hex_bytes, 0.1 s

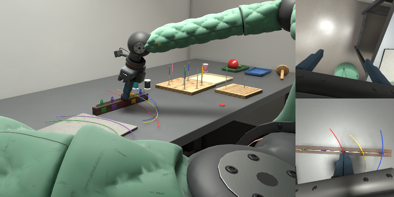R -77 351 1248, -26 94 23, 44 -9 89, 0. L -470 229 825, 0 100 0, 72 0 70, 110. Camera 398, 0 28 96, 100 -1 0

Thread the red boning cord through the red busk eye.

800800800800800800E1B800800800800800800000
